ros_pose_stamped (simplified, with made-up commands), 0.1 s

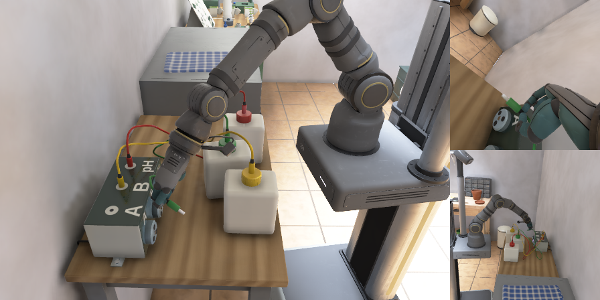R 565 204 124, 28 -16 -95, 54 84 2, 0, tips 14 31 90, 16 46 91, 5 38 53. Base. Camera 522 714 591, -13 -81 -57, -99 15 1
pose: {position: {x: 0.5652, y: 0.2044, z: 0.1240}, orientation: {x: 0.282, y: 0.945, z: -0.036, w: 0.159}}
gripper: {position: 0.0000}
thumb: {thumb_x: 0.0138, thumb_y: 0.0314, thumb_z: 0.0905}
index: {index_x: 0.0161, index_y: 0.0456, index_z: 0.0913}
middle: {middle_x: 0.0055, middle_y: 0.0376, middle_z: 0.0526}
base: {forward: 0.0000, left: 0.0000, turn_left: 0.000}

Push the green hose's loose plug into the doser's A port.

pose: {position: {x: 0.5830, y: 0.2001, z: 0.1386}, orientation: {x: 0.245, y: 0.935, z: -0.039, w: 0.252}}
gripper: {position: 0.0004}
thumb: {thumb_x: 0.0156, thumb_y: 0.0375, thumb_z: 0.0875}
index: {index_x: 0.0167, index_y: 0.0408, index_z: 0.0888}
middle: {middle_x: 0.0055, middle_y: 0.0377, middle_z: 0.0525}
